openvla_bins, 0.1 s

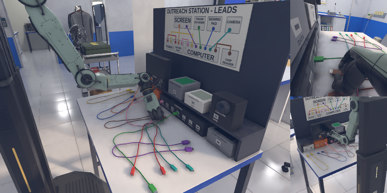R 103 129 1066, 46 82 34, -6 41 -91, 10, tips 22 35 128, 23 77 130, 8 52 89, -14 48 79. Camera 566, -1 -91 -42

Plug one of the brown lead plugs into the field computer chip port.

128 130 128 128 128 128 23 128 128 128 128 128 128 128 128 128 128 128 128
